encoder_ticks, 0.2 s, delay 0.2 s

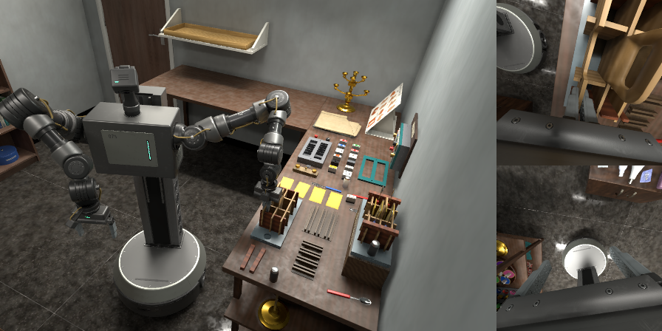R joints 133 -4 -134 110 -34 27 -159, 455 -35 161, 0 0 -100, 0 -100 0, 110. L joints 34 119 -56 129 -61 7 -92, 206 586 106, 1 0 -100, 37 93 1, 5. Torso joints 653. Base. Camera 1221 489 1063, -81 0 -58, -4 100 6
3558,1999,527,3298,1664,2353,235,110,2434,3400,1406,3519,1359,2123,1003,5,653,0,0,2048

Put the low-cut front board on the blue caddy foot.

3558,1999,527,3298,1664,2353,235,110,2433,3387,1386,3515,1370,2104,1004,0,653,0,0,2048
